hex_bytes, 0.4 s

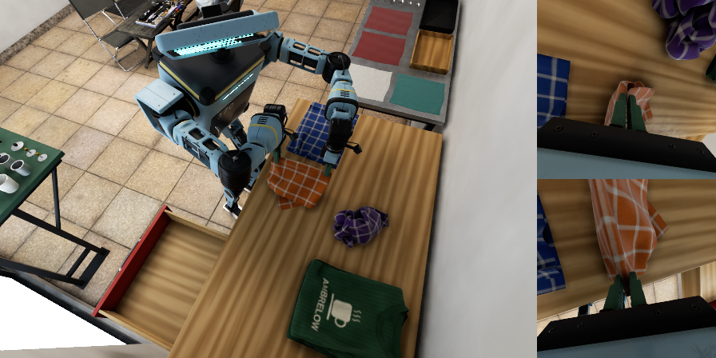R -12 942 653, 2 95 -32, -36 -29 -89, 12. L 189 939 575, -11 96 -27, -36 -29 -89, 4. Base. Camera 1852, -5 86 51, 100 5 0

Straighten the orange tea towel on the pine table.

8455DF9366FB8107CFF1A86E5E292D6F78067F8FC6800800800
